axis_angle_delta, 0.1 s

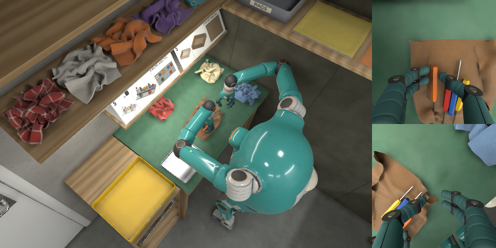R 383 -269 67, 0 1 -100, -78 -63 -1, 27, tips 0 -23 145, 12 22 147, -12 22 147. L 390 -80 25, 0 0 -100, 100 -10 0, 17, tips 0 17 145, 12 -16 147, -12 -17 147. Base. Camera 11 637 1422, 30 -41 -86, -79 -61 1

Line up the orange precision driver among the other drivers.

right position: -0.1 0.4 -0.3; rotation: 0.03 0.11 -0.99 4.5; gripper: 2.7; thumb: 0.0 0.0 0.0; index: 0.0 0.0 0.0; middle: 0.0 0.0 0.0
left position: 0.0 -0.1 0.0; gripper: 1.8; thumb: 0.0 0.0 0.0; index: 0.0 0.0 0.0; middle: 0.0 0.0 0.0
base: 0.0 0.0 0.0
